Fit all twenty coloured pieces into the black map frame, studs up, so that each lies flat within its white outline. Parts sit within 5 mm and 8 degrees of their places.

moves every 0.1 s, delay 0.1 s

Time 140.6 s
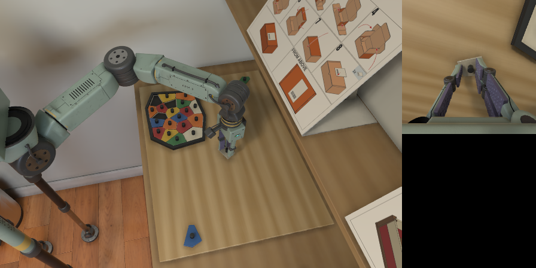C553 R522704390500600500457500590026e440648428

hold
R500501501
hold
hold
hold
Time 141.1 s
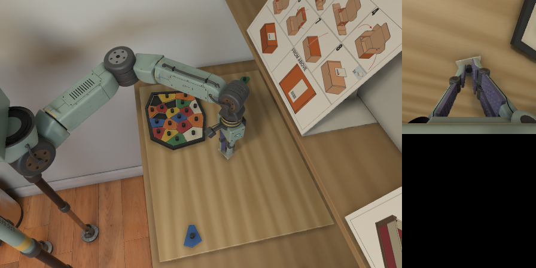C553 R522705391500600500457500590011e440648428

hold
hold
R500487500
R498475502500502500500
R490471511500510500500e489484505
R480479522500520500500
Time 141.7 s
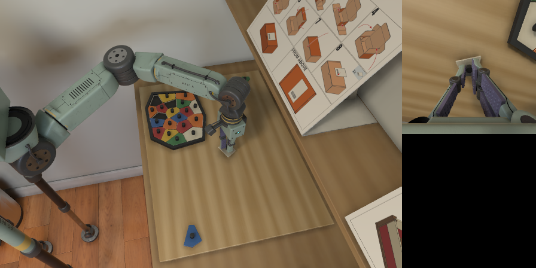C553 R522700391500600500458500591011e439646428

R469489534500531500500
R460497542500540500500
R457500546500543500500e453507531
R456500547500544501500e451506527
R456500547500544501500e452508523
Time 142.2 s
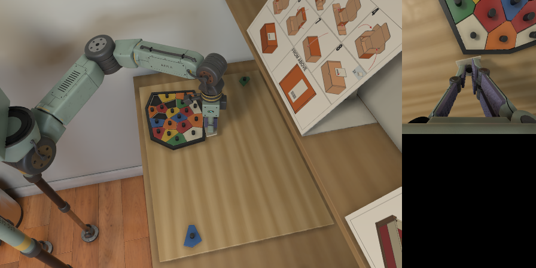C553 R505694408501600500514500599011e421646441

R456501547500544501500e451512520
R456500546500544500500e450513517
R456500546500544500500e451510513
R461499542500540500500e455496507
R465501537501535501500e461492503
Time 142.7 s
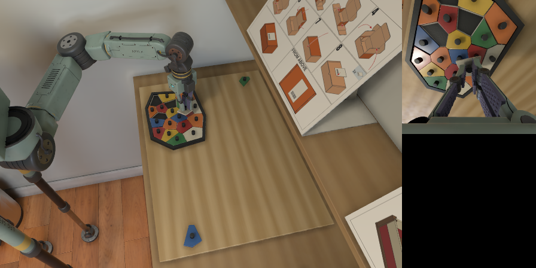C553 R482694433501600499580499560011e395651451

R474503527501527501500
R483507518500518501500
R492514510500509500500
R496519504500504500500
R499514500
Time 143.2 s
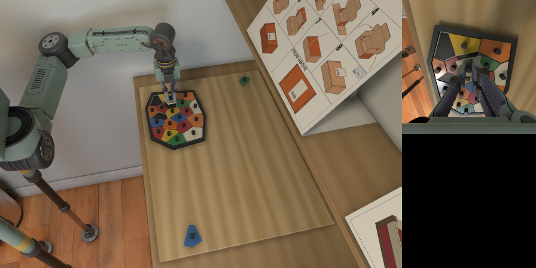C553 R470697446501600499598499521011e381652452

hold
hold
hold
R500500501
R500502501
R500503501500499500500
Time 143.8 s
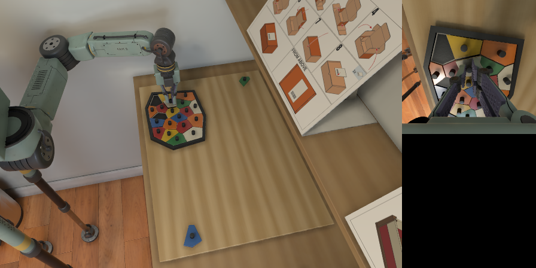C553 R470701446501600499598500520011e381655452

R500504500
R500504500
R500504500
R500503500500500500508
hold
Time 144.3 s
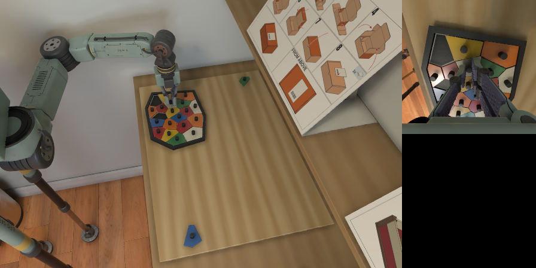C553 R470703446500600500598500521011e381656453

R500500500
hold
hold
hold
R500486500e500490499
R500475498500499500500e502484498
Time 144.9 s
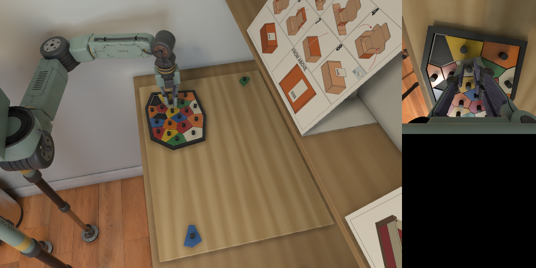C553 R470703446501600500598500521019e381656453

R502479486501492500500e504486498
R505493470500484500507e508491498
R509500454500476500500e515489497
R511501441500469501500e521486496
R511500436500465500500e525485495
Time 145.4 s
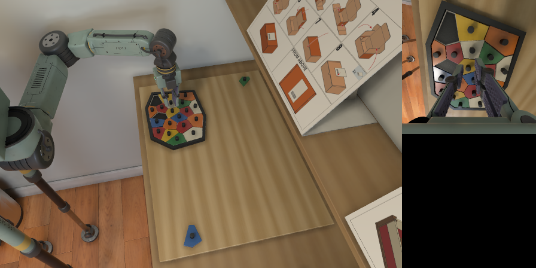C553 R472696435501600500591499541025e384649452

R511500435499464500500e529484493
R511500435499464500500e532483491
R511500436499465500500e536481487
R512500436499465500500e538480484
R512499436499465500500e543491484
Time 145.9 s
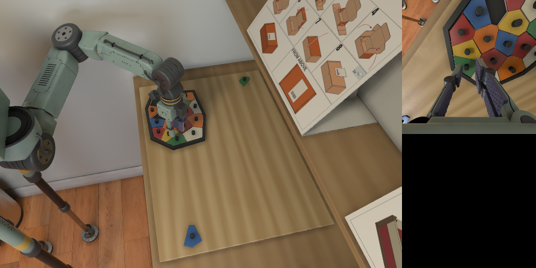C553 R477696402500600501550499587026e400640447

R511499436499465500500e546498482
R511500436499465500500e547496478
R512500436500465500500e549499474
R512500437500465500500e548498469
R511501436499465499500e548504466
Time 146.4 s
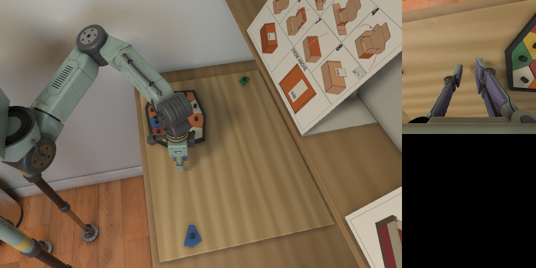C553 R483696368500600501489499599026e424636436

R511500435499464499500e546502462
R511500435499464500500e544503458
R512500437500464500500e542506455
R510502444500469499500
R508504452499473499500
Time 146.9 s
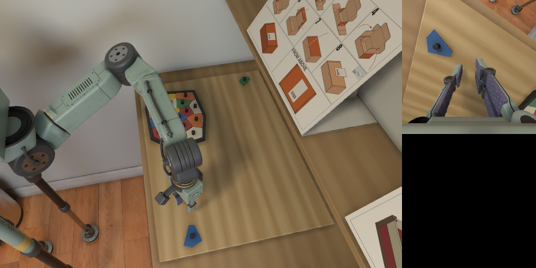C553 R489696334499600501432499573026e448637414

R506507464499480499500
R504510477499487500500
R503508490
R501503498500498499500
hold
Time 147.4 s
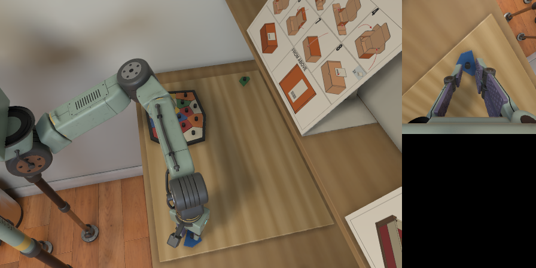C553 R492700318499600501412499548026e457638400

R500500500
R501501500
R501506500
R501511500
R501512500
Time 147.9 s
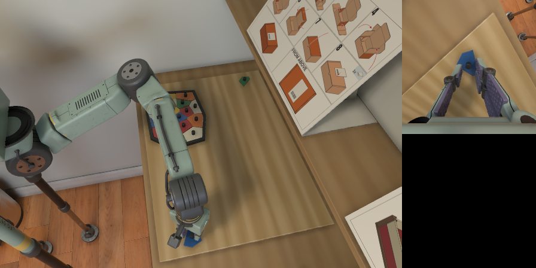C553 R492701318500600501412500548026e457638400

R501509500500500500482e500501500
R500505500
hold
R500500500
hold
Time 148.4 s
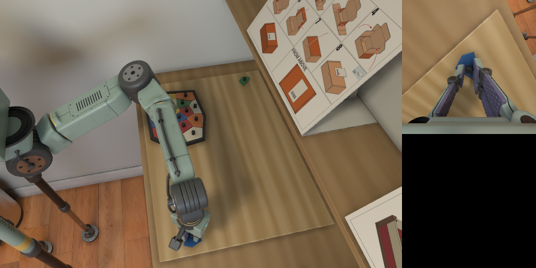C553 R492705318500600501412500548012e457640400

hold
hold
hold
R500487500
R499474502
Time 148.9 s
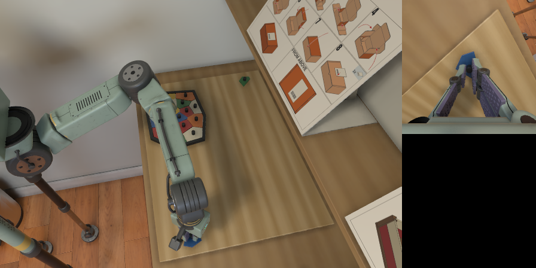C553 R492705318500600501412500548011e457640400

R496472513
R492480528e483490524
R488490543e475494537
R485496554500500501500e468498545
R483499560e463503548
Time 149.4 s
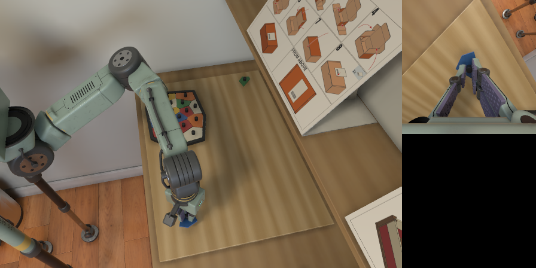C553 R489694331501600500412500548011e450635409

R483500559e461504545
R482500560e457505543
R482500560e454507540
R483500560e452509536
R483500559e452509531
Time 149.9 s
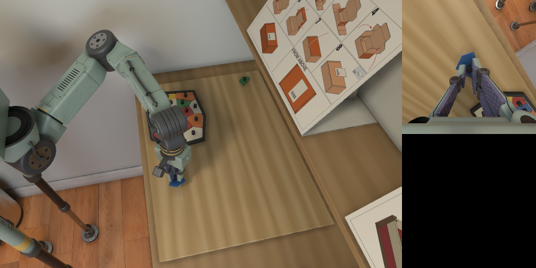C553 R480694362500600500412500548011e429637433

R483500559e451509527
R483500560e449510524
R483500560e450511520
R483500559e453511515
R483500560e453511512
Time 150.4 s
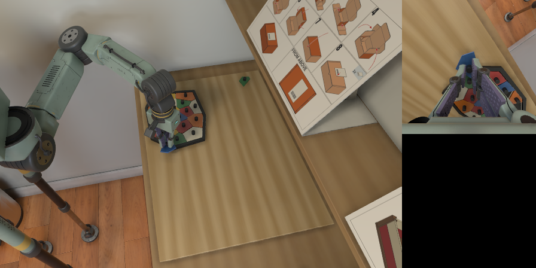C553 R471694393500600500412500548011e402643447

R483500559e455512509
R484500559e458510506
R484500559e463508503
R483500560e464506501
R483500558e466493497
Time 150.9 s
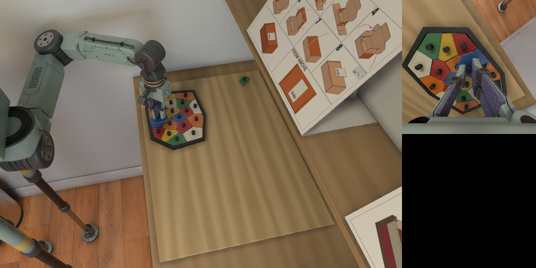C553 R462694424500600500412500548011e379649452

R485500554e471490496
R487500546e479495497
R490503534e488503499
R494507524e490503499
R497514513e494506500
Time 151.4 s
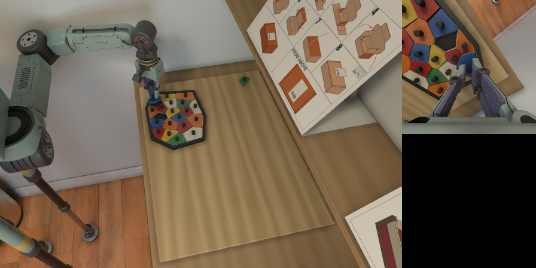C553 R455695448500600500412500548011e366648451

R499518504
R500513500
hold
hold
hold
R501501500
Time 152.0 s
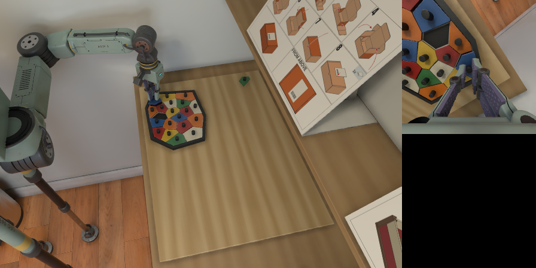C553 R454701450499600501412499548011e365651451

R501502499
R501504499
R501504499
R501504500
R500504500
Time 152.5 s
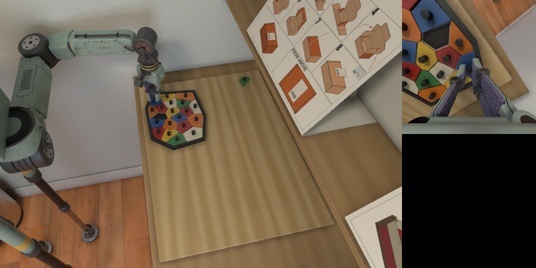C553 R455703450499600501412499548011e365652451

R500503500500500499510
R500501500500500500508
R500501500500500500500
R500500500
hold
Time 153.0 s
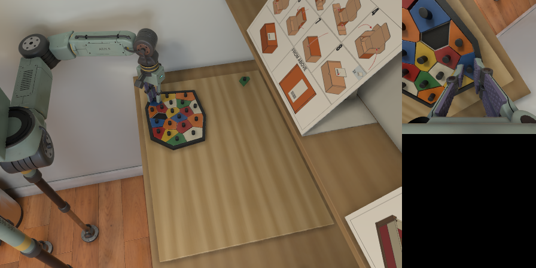C553 R455704450500600501412500548019e365652451

hold
hold
R500487500
R502475501500499500500
R514478505500491497500e509486499
R528492510499480495507
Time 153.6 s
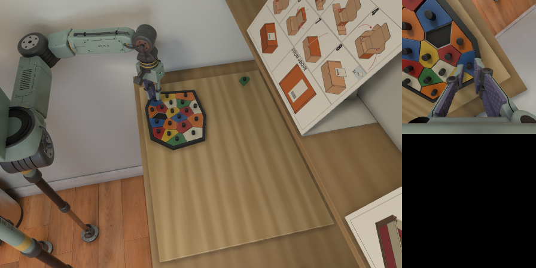C553 R455698450500600501412500547019e366650451

R544498516498468492500
R556498520497460489500
R561498522495457488500e538503502
R561498522494457488500e538502500
R561498522493457488500e537503498
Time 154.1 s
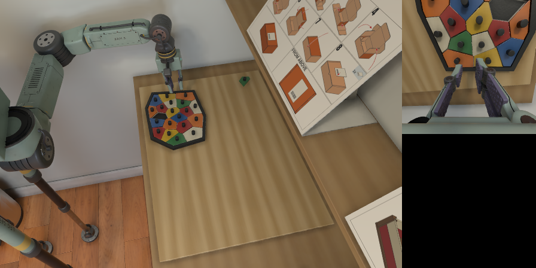C553 R478695458514599499401514492026e381650452

R563499522491456487500e541507497
R563499523488457487500e542509495
R563498523487458487500e542508492
R563498523485458487500e545509489
R560500521484460487500e545509487
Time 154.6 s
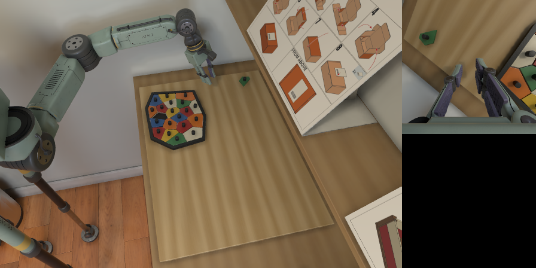C553 R511694470534594500440522423026e403652449

R556504520484463488500
R548507518486469490500
R539510514489477492500
R529512509493485494500
R516509505
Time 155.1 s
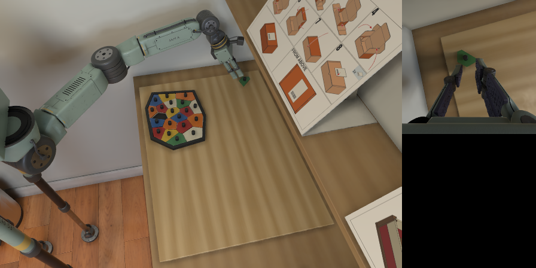C553 R537697479550587500496502400026e426658440

R506503502
hold
hold
R504507501
R508512502
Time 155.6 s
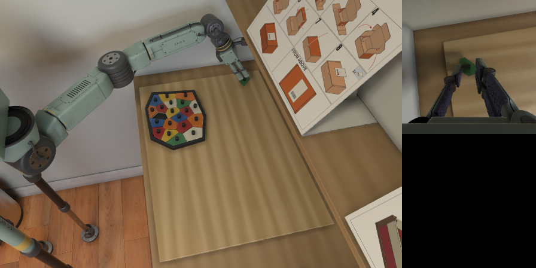C553 R541699480552585501502500400026e430659437

R509513501
R507509500500500500482
R504505500
hold
hold
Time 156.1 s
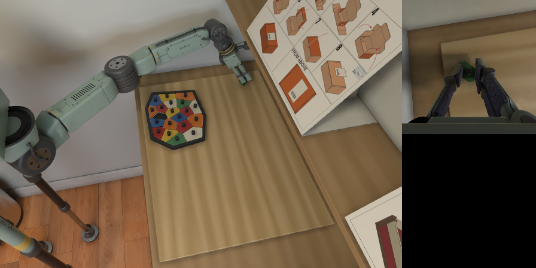C553 R545704480552585501502500400022e436661434

hold
hold
hold
hold
R492487500
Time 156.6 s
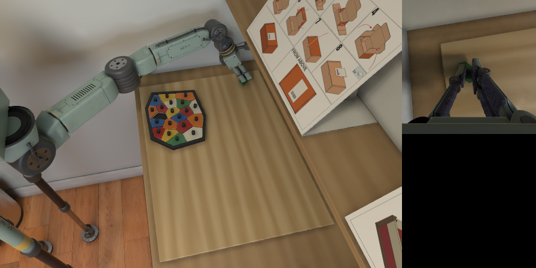C553 R545704480553585501502500400012e436661433

R483474499
R475470493500504501500e465485520
R471478485500509502500
R463488477500515504500
R454494471500519504500
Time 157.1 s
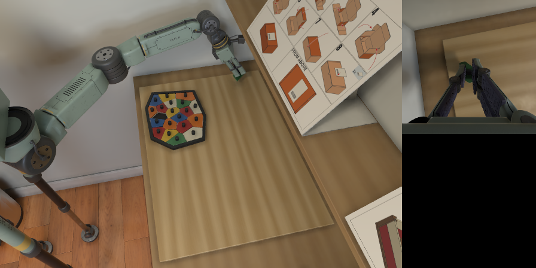C553 R536694478551586499497501400012e423657441

R449498468500521504500e452502520
R449499468500521504500e453500515
R450498469499521503500
R450499469499521503500
R450499469498521502500
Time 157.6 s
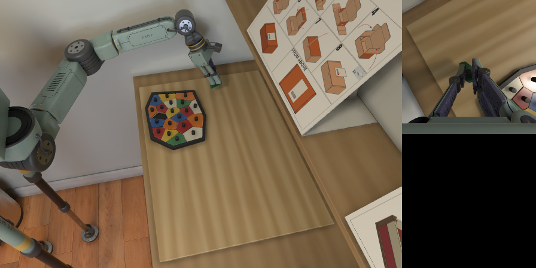C553 R511693462544589484463502407012e398658451

R449500467498522501500e462509505
R450500468498522500500e462508503
R450500468497521500500e464511501
R449501468497521500500e465515500
R450501468497521499500e466516498
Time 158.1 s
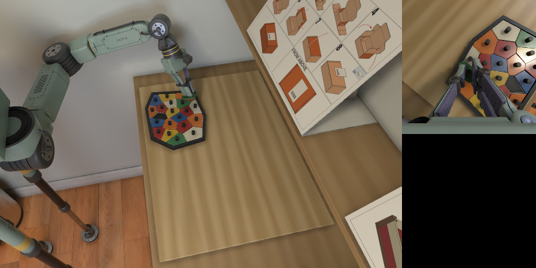C553 R485692446534588468432500427012e378663453

R455501472496519498500e471514497
R460503475496517498500
R470503481497513499500
R480505487498509499500
R489514493
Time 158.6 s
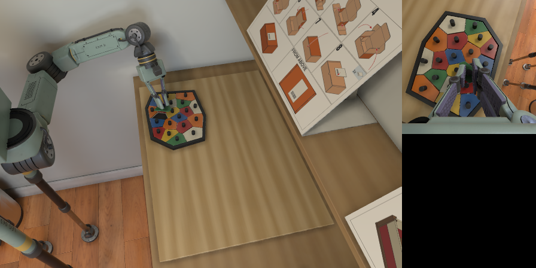C553 R463694432526586455413500450012e363671452

R496519497499502500500
R499514499
R500505500
hold
hold
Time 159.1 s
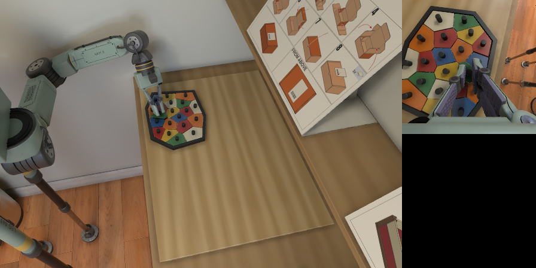C553 R460700430524585453411500455012e360676451

hold
R501502501
R501503501
R501504501
R500504500
R500504500
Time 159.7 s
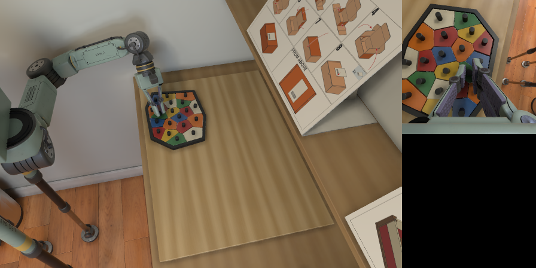C553 R461701431524585453411500454012e360676451

R500503500500500500510
R500501500500500500507
hold
hold
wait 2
R496486507
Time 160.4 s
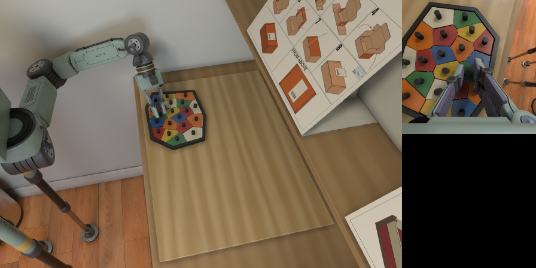C553 R461702431524585453411500454019e360677451

R493472514501500500508
R494462514508500504500
R498460508516500508540e514449503
R500458505521500512540e519436500
R500460505523500512540e519428493
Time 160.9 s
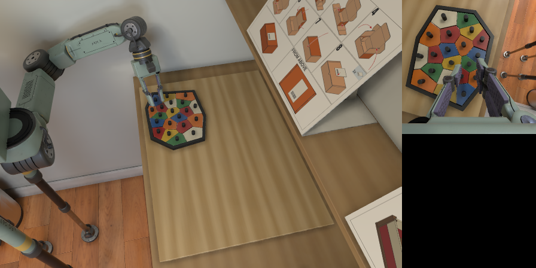C553 R459688436519591463411500454032e362664452

R501466505522500511540e515429487
R500476504518500509540e514447487
R500485503513500507540e512469491
R500493502509500505540e509482494
R500497501505500502540
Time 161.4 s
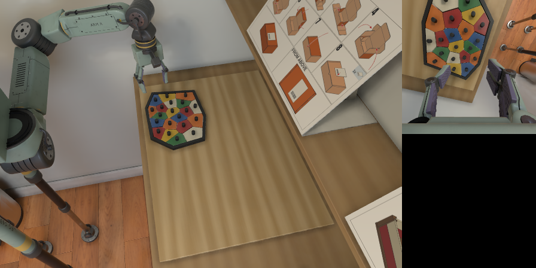C553 R459673438502600496411500454077e370635447

R500499500502500501534
hold
hold
hold
hold
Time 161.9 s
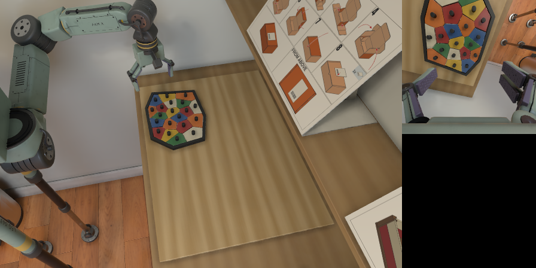C553 R459672438499600501411500454119e372633446

hold
hold
hold
hold
hold
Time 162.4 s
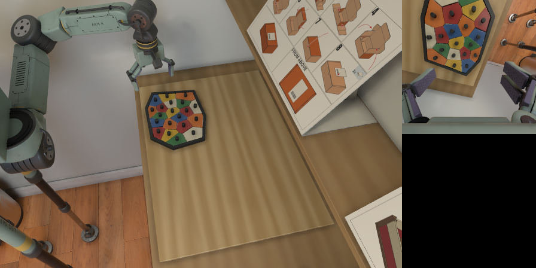C553 R459672438499600500411500454119e372633446

hold
hold
hold
hold
hold
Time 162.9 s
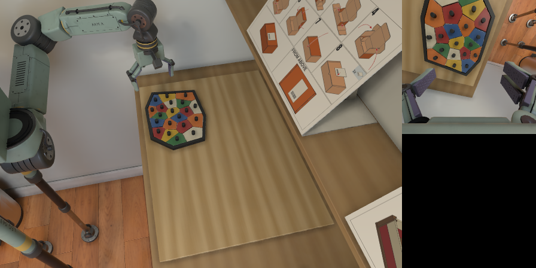C553 R459672438499600500411500454119e372633446

done
